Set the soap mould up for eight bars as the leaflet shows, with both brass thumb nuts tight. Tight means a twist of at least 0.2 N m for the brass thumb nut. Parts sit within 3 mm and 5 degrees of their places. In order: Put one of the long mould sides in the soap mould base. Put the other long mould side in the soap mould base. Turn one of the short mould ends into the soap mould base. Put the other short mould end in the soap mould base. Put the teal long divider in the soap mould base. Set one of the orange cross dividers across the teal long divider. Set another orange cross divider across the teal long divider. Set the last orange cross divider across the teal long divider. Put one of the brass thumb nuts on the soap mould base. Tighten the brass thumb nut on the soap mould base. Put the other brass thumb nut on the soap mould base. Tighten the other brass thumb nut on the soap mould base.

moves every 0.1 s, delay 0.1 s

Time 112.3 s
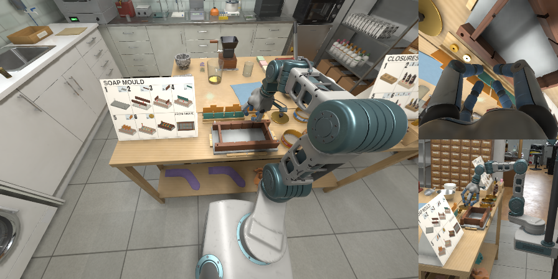C553 R548619386493596527400492502033t500474657i526500657m500526657r474500657e560546298

R459494522497530511500t500505498i492500497m500491496r508500497
R459496522496530511500t500500501i502500501m500502501r498500501
R460498523495529512500t500503499i495500498m500494498r505500498
R463501522495527511500t500498502i504500502m500505502r496500502
R468505518495524509500t500498501
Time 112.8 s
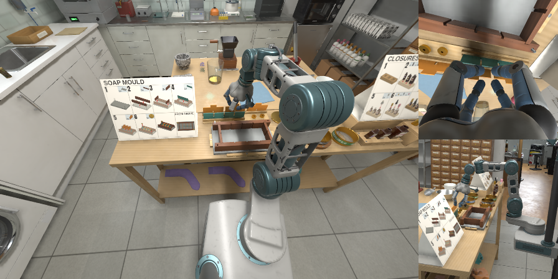C553 R526618398488596524419477553026t500477656i521500656m500521656r478500656e550548312

R479509511497516506500
R491512505
R499510501
hold
R500501500
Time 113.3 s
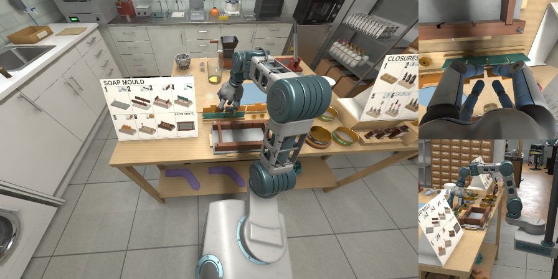C553 R521622401486596523428474565033t500474658i525500657m500526657r474500657e547549317

hold
hold
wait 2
R498508498
R496517497
R496522498501499499500
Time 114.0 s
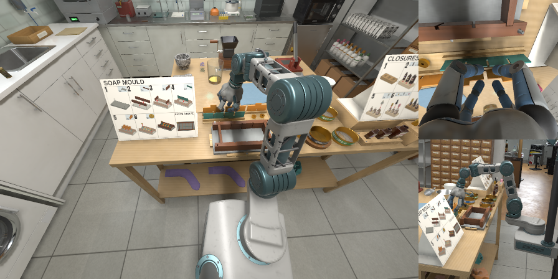C553 R520626400486596523428474565033t500474658i525500657m500526657r474500658e547549317

R498523499
R499521499
R500517499
R501509500
R501503500
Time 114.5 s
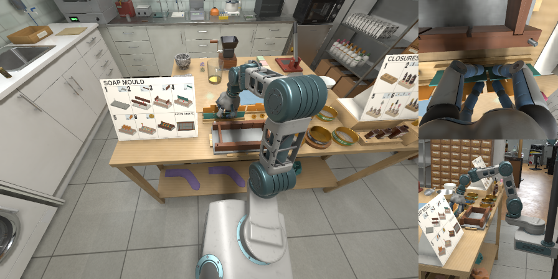C553 R519635400487596524427474564033t500474658i525500657m500526657r474500658e546549319

R500500500
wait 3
Rt500505500i495500500m500495500r505500500
hold
Rt500505500i495500500r505500500
Rt500505500i495500500m500495500r505500500
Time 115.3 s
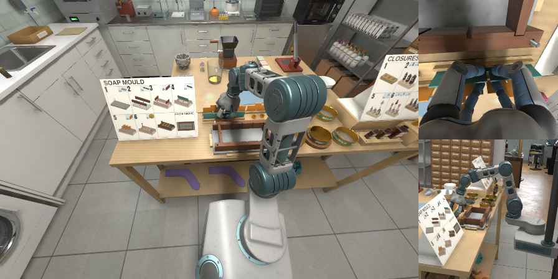C553 R519635400487596524427474564025t500478658i522500657m500522657r478500658e546549319

Rt500505500i495500500m500495500r505500500
Rt500505500i495500500m500495500r505500500
Rt500506500i495500500m500495500r505500500
Rt500506500i495500500m500495500r505500500
Rt500504500i495500500m500495500r506500500
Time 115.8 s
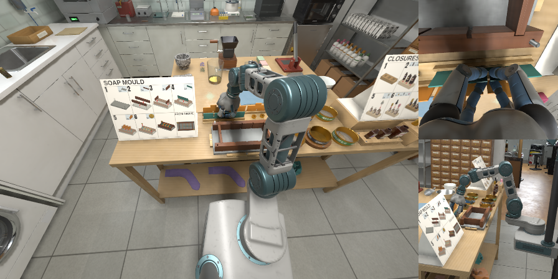C553 R519635400487596524427474564012t500485658i515500658m500516658r484500658e546549319

Rt500503498i496500498m500496498r505500498
Rt500507496i490500494m500489494r511500494
Rt500511493i483500490m500483490r517500489
R500495500t500512493i482500489m500483489r518500489
R500486500i483500490m500484490
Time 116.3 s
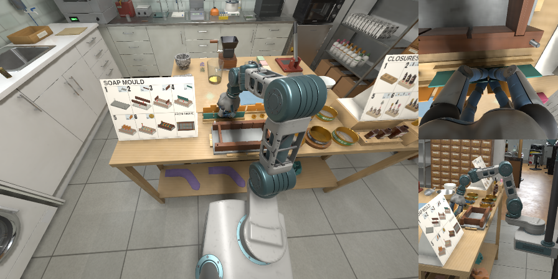C553 R519635400487596524427475564007t500487657i513500657m500513657r487500657e546549318

R500477500
R501474500i484500491
R503472496m500485492r516500491
R507469490
R514470479499500499500
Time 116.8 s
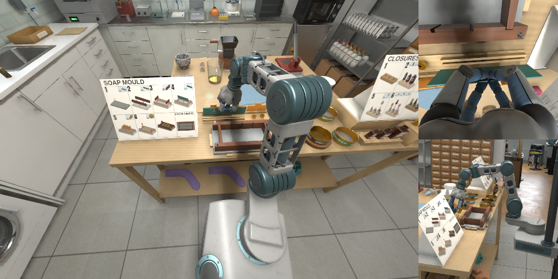C553 R520623399487596524427474564006t500488657i513500657m500513656r487500657e547548313

R522476466498500498500
R527483456497500498500
R530489452495499499500
R531494452492499500500
R531498453490499501500
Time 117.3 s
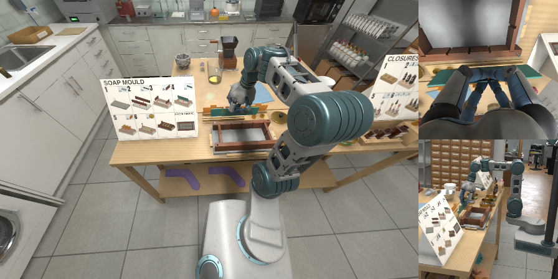C553 R533612379489597520426479564006t500488657i513500657m500513656r487500657e556546294

R526504461491499501500
R517512475494499501500
R508516488496500501500
R502514495
R501509498
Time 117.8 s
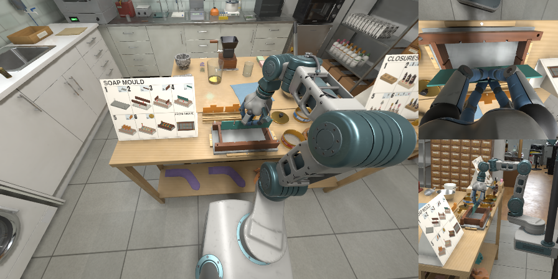C553 R542617364487599509426484566006t500488657i513500657m500513656r487500657e559546288

R500505500
hold
hold
R500500500
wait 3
R500501500499500499500
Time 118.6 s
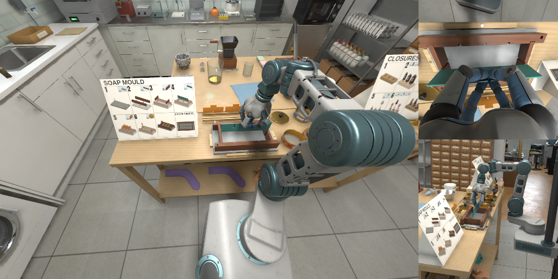C553 R543619364487599509426485566006t500488657i513500657m500513656r487500657e559546288

R500503501498500499500
R500505501498499499500
R500506501498500499500
R500506500
R500505500500500500500
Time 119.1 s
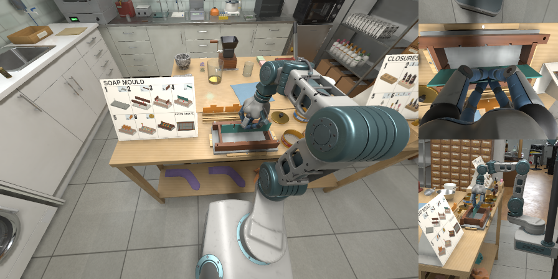C553 R543621365489599506426488566006t500488657i513500657m500513656r487500657e559546291

R500504500
hold
hold
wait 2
R500500500
hold
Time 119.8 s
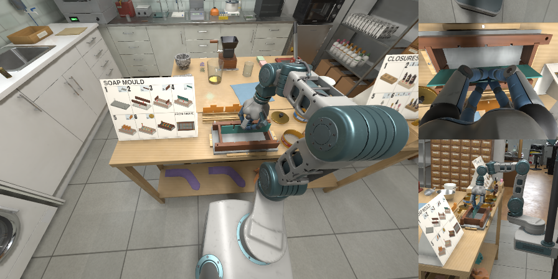C553 R543622365489599506426488566006t500488657i513500657m500513656r487500657e559546291

hold
R500506500i484499490m501486492r516499490
R500512500
R500517500
R500519500
R500516500
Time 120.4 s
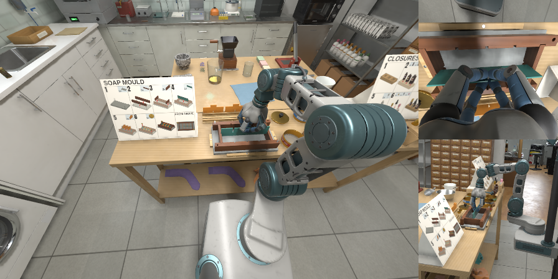C553 R543629365489599506426488566006t500488657i512500656m500513656r487500656e559546292

R500511500
R500506500
hold
R500501500i484499490m501486492r516499491
Ri484499490m501486492r516499491
Ri484499490m501486492r516499491
Ri484499491m501486492r516499491
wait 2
Rt500505498i492499496m500493497r508499496
Rt500501500i500500499m500500501r499500500
Rt500498500i502500500m500502500r498500500
Rt500496500i504500500m500504500r496500500
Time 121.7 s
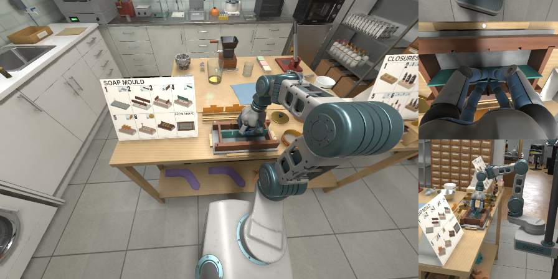C553 R543632365489599506426488566009t500487657i514500657m500514657r486500657e559546293

Rt500488499i511500500m500511499r489500500
Rt500486500i513500500m500514500r487500500
Rt500490500i510500500m500510500r490500500
Rt500497501i504500501m500504501r496500501
R500495500
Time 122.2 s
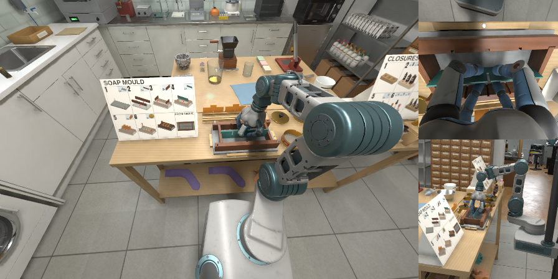C553 R542633365489599506426488566035t500473657i526500657m500527657r474500657e559546293

R500485500
R499476501r501500500
R496470504501500500500
R488472514503500500500
R477478527506500500500
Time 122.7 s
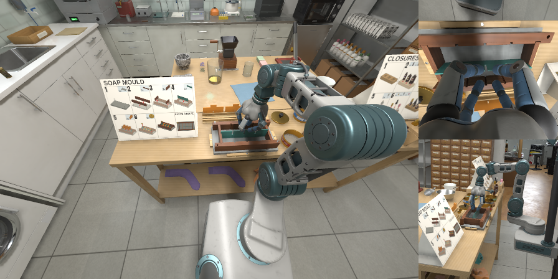C553 R540620367489599508426486566033t500474658i526500657m500526657r474500658e558546292

R469485538508501500500
R465489542508501500500
R464491543508501500500
R464493544507501501500
R463496545505500501500
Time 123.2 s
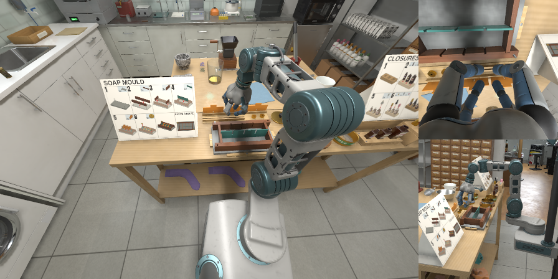C553 R522614389489597521427478565033t500474658i526500657m500526657r474500657e549546306

R464498545503500501500
R465501544
R467503541502500501500
R475508531
R487513516501500501500
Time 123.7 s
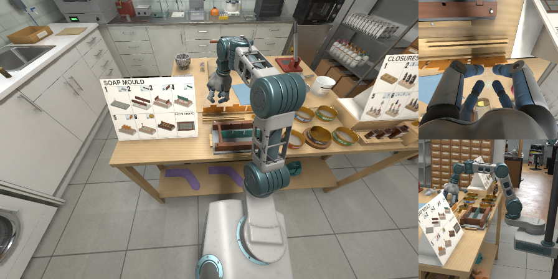C553 R505615410487597523427475564033t500474658i526500657m500526657r474500657e537553327

R497512505
R501507501
hold
hold
hold
hold
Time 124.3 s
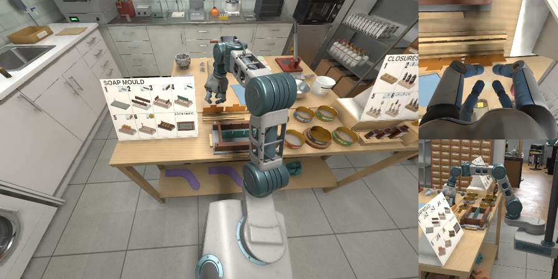C553 R504619411487596523427474564033t500474658i526500657m500526657r474500657e536553328

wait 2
R500509501
R500517501
R501522501
R501522500
R500520500
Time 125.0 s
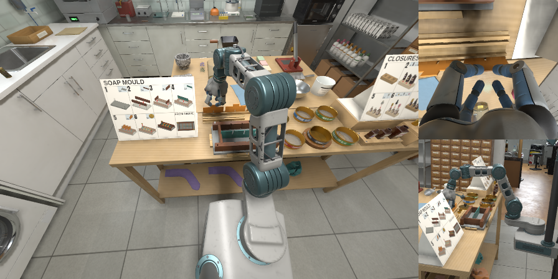C553 R504626412487596523427474564033t500474658i526500657m500526657r474500657e536554329

R499516500
R500509500
hold
hold
R500500500
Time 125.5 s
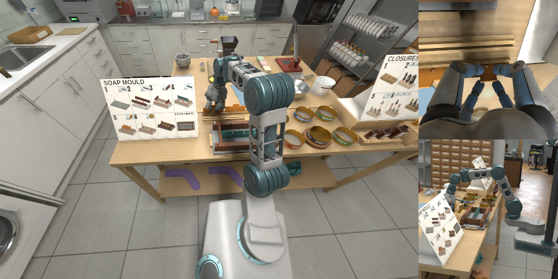C553 R504631412487596523427474564033t500474658i526500657m500526657r474500657e536554330

Rt500505500i495500500m500495500r505500500
hold
Rt500505500i495500500r505500500
Rt500506500i495500500m500495500r505500500
Rt500505500i495500500m500495500r505500500
Rt500506500i495500500m500495500r505500500
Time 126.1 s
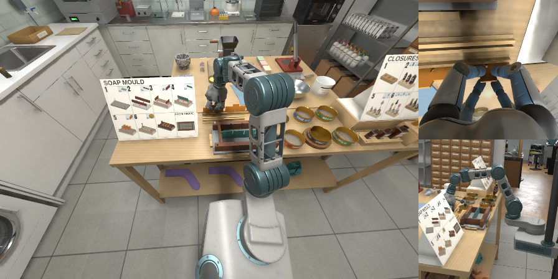C553 R504631412487596523427474564020t500481658i520500658m500520657r480500658e536554330

Rt500506500i495500500m500495500r505500500
Rt500506500i495500500m500495500r505500500
Rt500501500i495500500m500495500r501500500
Ri494500499m500500499
Rt500506496i494500496m500493496r508500496
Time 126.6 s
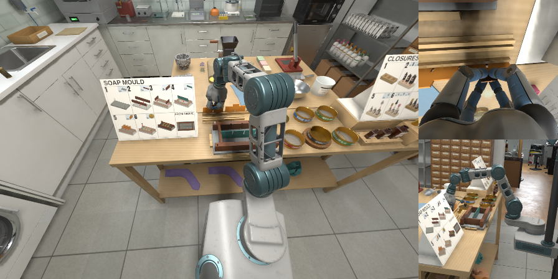C553 R504631412487596523427474564011t500486658i514500658m500516658r484500658e536554330

Rt500512494i488500492m500487492r515500492
R500499500t500515492i483500489m500481489r521500488
R500491500t500513493r519500489
R500482500t500512494i484500491r518500490
R500476500m500483491
R501473499500501500500
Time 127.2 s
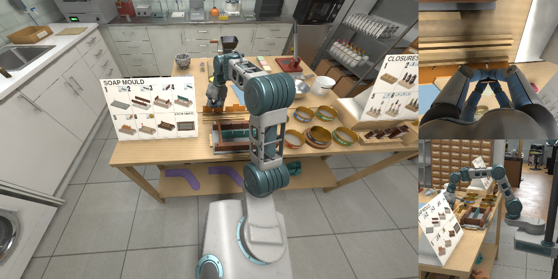C553 R504626412487596524428474564006t500489657i512500656m500513656r487500657e536554329

R503470494500505501500
R506469488499511502500
R510474478498520504500
R514482469497528505500
R517487464497531505500
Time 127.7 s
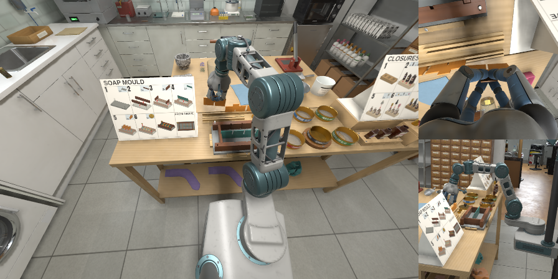C553 R507612405488596525444473579006t500489657i512500656m500513656r487500657e539549318

R517489463497532505500
R516491464496533504500
R516492464495533504500
R516493464495532503500
R517495465495532502500
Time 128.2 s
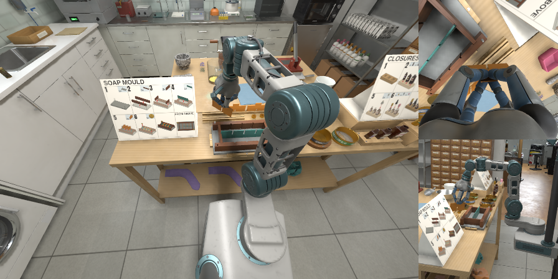C553 R516607386494597525501476597006t500489657i512500656m500513656r487500657e543546300

R516496466494532501500
R515498467494531500500
R514498468495530499500e495501488
R513500470495528498500
R510508478496520498500
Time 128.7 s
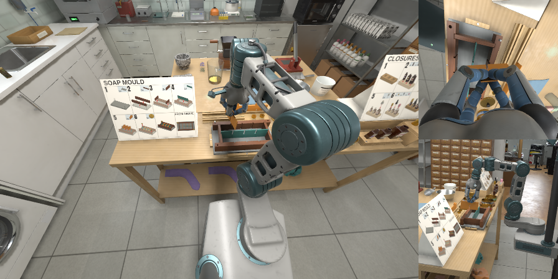C553 R525605368504598517554483583006t500489657i512500656m500513656r487500657e543547290

R505515488498512499500
R503516496499505499500
R501512499
R499507500
R500502500
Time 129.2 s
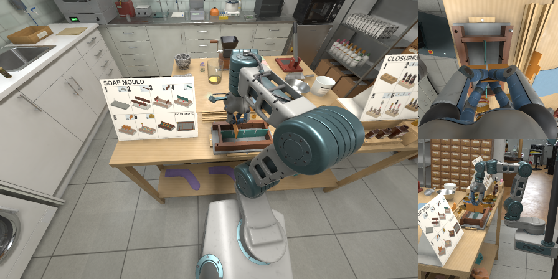C553 R527611363508599513566485574006t500489657i512500656m500513656r487500657e543547288

hold
Ri484499491m499485492r518499490
R500500500
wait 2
R500501500499500501500
R500502500498501501500
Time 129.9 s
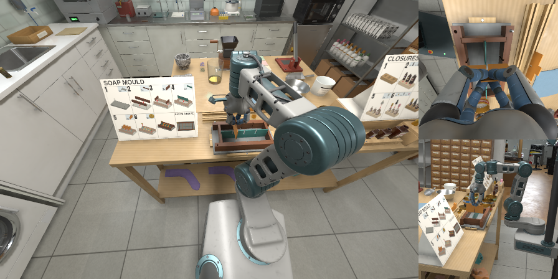C553 R527612363508599513565485574006t500489657i512500656m500513656r487500657e544547288

R500503500498501502500
R500505500498501502500
R501510500
R500514501
R500512500
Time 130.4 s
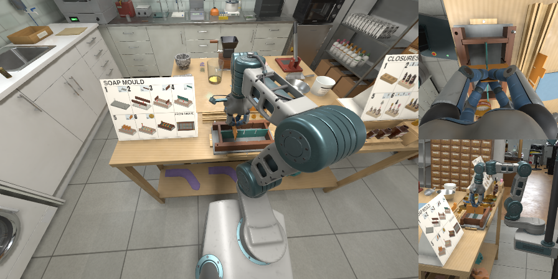C553 R527615363506599510567489573006t500489657i512500656m500513656r487500657e544547289

R500508500i484499491m499485492r518499490
R500504500i484499491m499485492r518499490
R500502500i484499491m499485492r518499490
Ri484499491m499485492r518499490
Ri484499491m499485492r518499490
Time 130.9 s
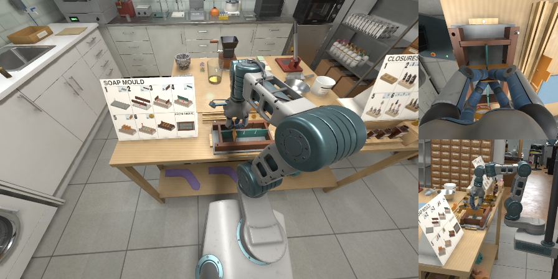C553 R527618363506599510567489573006t500489657i512500656m500513656r487500657e544547289

R500500500i484499491m499485492r518499490
Ri484499491m499485492r518499490
Ri484499491m499485492r518499490
Ri484498491m499485492r518498490
Ri484498491m499485492r518498490
Ri484498491m499485492r518498490
R500501500i484498491m499485492r518498490
R500504500i484498491m499485492r518498490
R500508500i484498491m499485492r518498490
R500509500i484498491m499485492r518498490
R500507500i484498491m499485492r518498490
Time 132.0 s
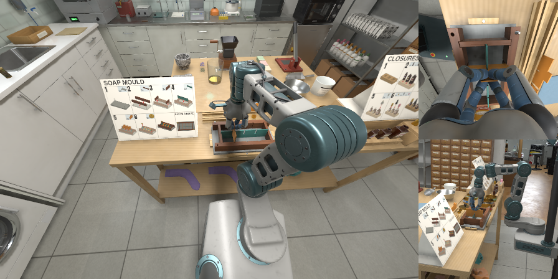C553 R527621363506599510567489574006t500489657i512500656m500513656r487500657e544547289

R500504500i484498491m499485492r518498490
R500503499i484498491m499485492r518498490
Ri484498491m499485492r518498490
Ri484498491m499485492r518498490
Ri484498491m499485492r518498490
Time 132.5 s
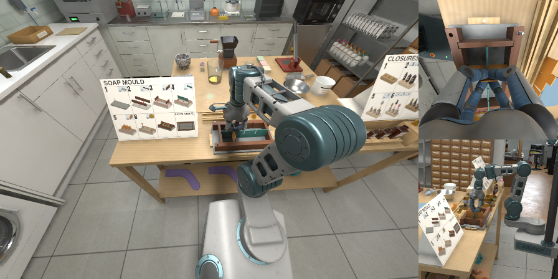C553 R527623363506599510567489573006t500489657i512500656m500513656r487500657e544547289

Ri484498491m499485492r518498490
Ri484498491m499485492r518498490
Ri484498491m499485492r518498490
Ri484498491m498485492r518498490
Ri484498491m498485492r518498490
R500501500i484498491m498485492r518498490
R500506500500500501500i484498491m498485492r518498490
R501511500i484498491m498485492r518498490
R501513500500500501500i484498491m498485492r518498490
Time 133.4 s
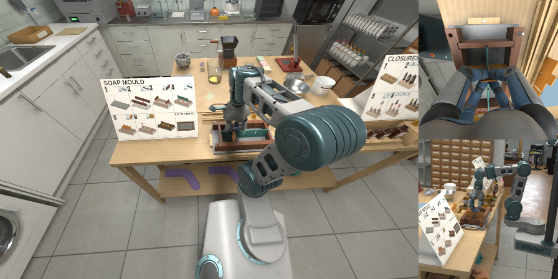C553 R527624363505599510567489574006t500489657i512500657m500513656r487500657e544547289

R500511500i484498491m498485492r518498490
R500506499i484498491m498485492r518498490
R500503500t500512493i484498491m498485492r518498489
R500502500i484498491m498485492r518498489
Ri485498491m498486492r518498489
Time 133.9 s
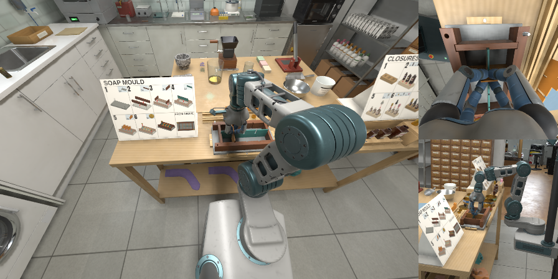C553 R527628363505599510567489574006t500489657i512500656m500513656r487500657e544547290

Ri485498491m498486493r518498490
Ri485498491m498486493r518498490
Ri485498492m498486493r518498490
Ri485498492m498485493r518498490
Ri485498492m498485493r518498490
Ri485498491m498485492r518498490
Rt500509495i488498493m499489494r514498492
Rt500503499i496499498m500496498r505499498
Rt500499500i501500500m500501500r499500500
Rt500497500i503500500m500503500r497500500
Rt500495500i505500500m500505500r495500500
Rt500486500i513500500m500513500r487500500
Rt500485500i515500501m500515500r486500500
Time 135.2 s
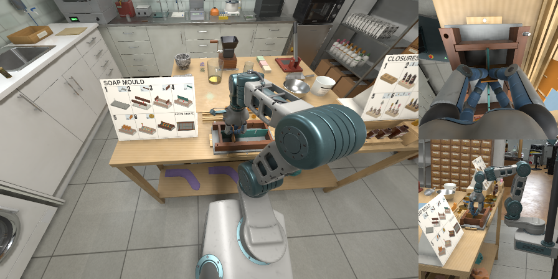C553 R527629363505599510567489574017t500482657i517500657m500519657r481500657e544547290

Rt500491500i510500501m500508500r492500500
Rt500498500i503500500m500502500r498500500
Ri499500500
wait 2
R500498500
R500490500
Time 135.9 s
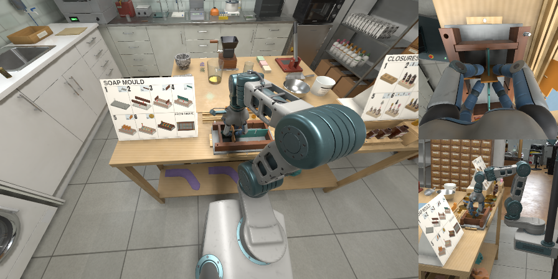C553 R527628363505599510567489574033t500474657i526500657m500526657r474500657e544547290

R500481501500499500500
R502474506501494500500
R503472514502487499500
R505479524504478499500
R506489532505471498500
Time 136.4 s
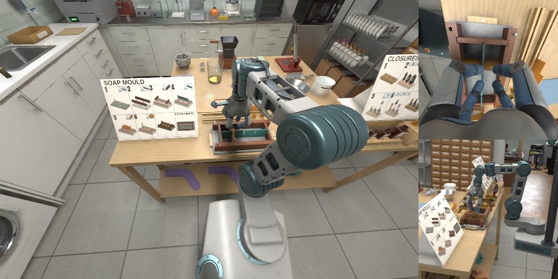C553 R528616369503599514552486584033t500474657i526500657m500526657r474500657e545546291

R508494536506469497500
R508494536506468496500
R508495536505467495500
R508496537505467494500
R508497538504467493500
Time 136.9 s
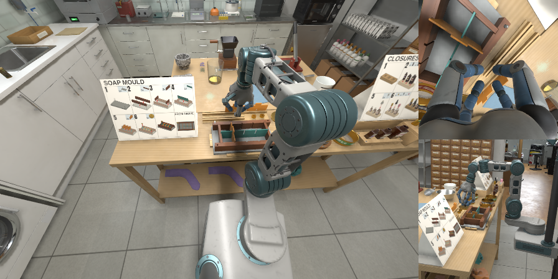C553 R532613388499597523495477597033t500474657i526500657m500526657r474500657e547546303

R508498537503467493500
R508500538502467492500
R508501538501468492500
R506503536500469492500
R506505532500472493500
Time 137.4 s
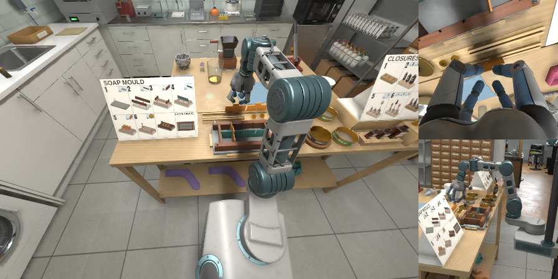C553 R536613408498597524438480576033t500474657i526500657m500526657r474500657e547550321

R504510521501482495500
R502514509501493498500
R500510501
R500504500
hold
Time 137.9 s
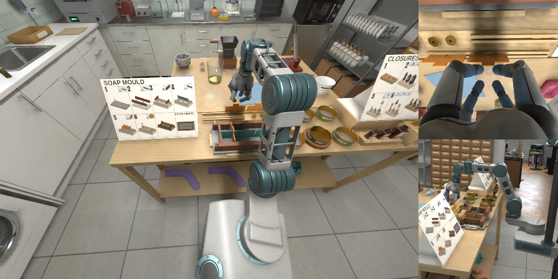C553 R537618414498597524426483565033t500474657i526500657m500526657r474500657e546552327

hold
hold
hold
R500501500
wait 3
R500508500
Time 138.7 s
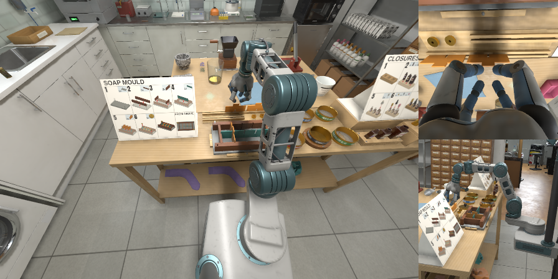C553 R537618414499597524426483565033t500474657i526500657m500526657r474500657e546552327

R500516500
R501521500500499500500
R501522500
R500520500
R500516500
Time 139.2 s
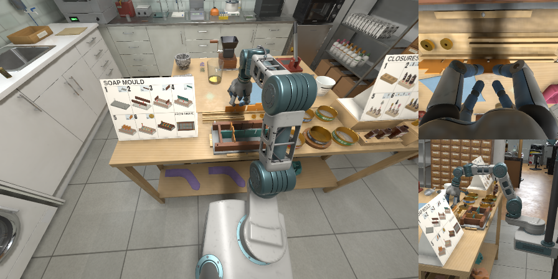C553 R537628414498597524425483564033t500474657i526500657m500526657r474500657e547553328

R500509499
hold
hold
hold
Rt500505500i496500500m500496500r504500500
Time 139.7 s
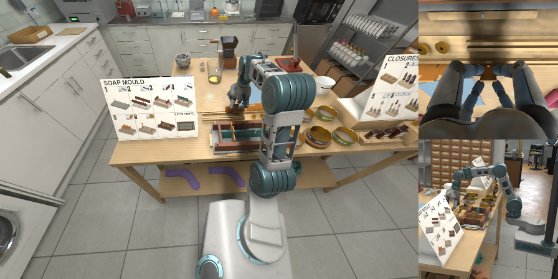C553 R537631414498597524425483564033t500474657i526500657m500526657r474500657e547553328

hold
Ri496500500r504500500
Rt500505500i496500500m500496500r504500500
Rt500505500i496500500r504500500
Rt500505500i496500500m500496500r504500500
Rt500505500i496500500m500496500r504500500
